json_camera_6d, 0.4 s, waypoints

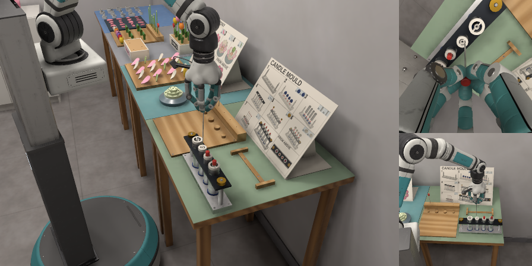R 12 -82 1057, 0 82 57, 99 -10 13, 8, tips 0 -11 147, 11 -3 147, 7 10 147, -7 10 147, -11 -4 147. Camera 799, 0 -83 -56
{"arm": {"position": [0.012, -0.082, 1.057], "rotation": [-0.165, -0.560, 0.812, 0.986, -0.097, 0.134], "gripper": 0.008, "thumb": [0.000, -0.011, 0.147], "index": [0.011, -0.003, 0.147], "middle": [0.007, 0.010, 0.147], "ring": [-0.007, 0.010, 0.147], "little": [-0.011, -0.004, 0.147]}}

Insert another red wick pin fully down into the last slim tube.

{"arm": {"position": [0.010, -0.072, 1.055], "rotation": [-0.165, -0.555, 0.815, 0.986, -0.095, 0.135], "gripper": 0.000, "thumb": [0.000, -0.001, 0.141], "index": [-0.001, 0.000, 0.139], "middle": [-0.001, -0.002, 0.139], "ring": [0.001, -0.002, 0.139], "little": [0.001, 0.000, 0.139]}}
